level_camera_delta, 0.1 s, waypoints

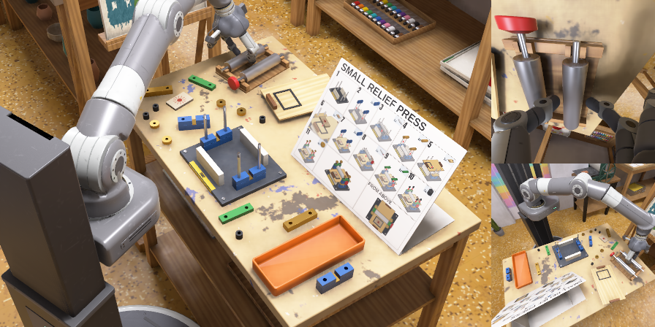R -11 1259 1736, 29 95 10, -68 13 73, 44, tips 0 -35 176, 30 122 159, 0 32 178, -30 125 157. Base. Camera 1305, 0 71 71, 100 0 0

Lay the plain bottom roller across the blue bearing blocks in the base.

R501506500500502501483t500512500i500503498m500488500r500500500 B500500500
